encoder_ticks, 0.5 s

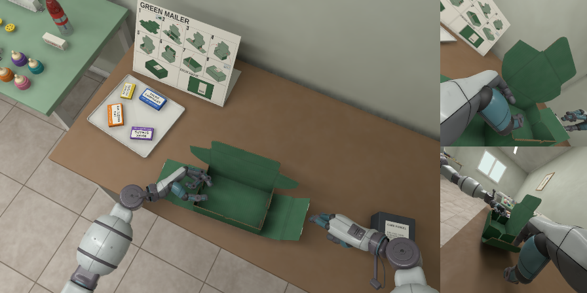R joints 49 59 -56 82 129 -53 -83, 651 -321 127, 11 35 -93, 27 89 37, 40, tips 21 17 153, 21 100 154, 8 54 93. L joints 13 12 -4 87 90 -48 4, 646 75 78, 3 -98 -17, -100 -4 3, 17, tips 28 -30 151, 25 -81 150, 9 -56 78. Torso joints 561. Base. Camera 340 -92 1260, 37 14 -92, 37 -93 0
2608,2723,1412,2984,3513,1441,1102,40,21,17,153,21,100,154,8,54,93,2196,2189,1999,3035,3073,1504,2097,17,28,-30,151,25,-81,150,9,-56,78,561,0,0,2048

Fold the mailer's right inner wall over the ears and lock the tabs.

2572,2609,1447,2850,3603,1329,931,12,23,39,150,24,78,151,8,54,89,2199,2184,2002,3015,3086,1497,2082,18,23,-31,151,23,-85,151,9,-56,79,561,0,0,2048
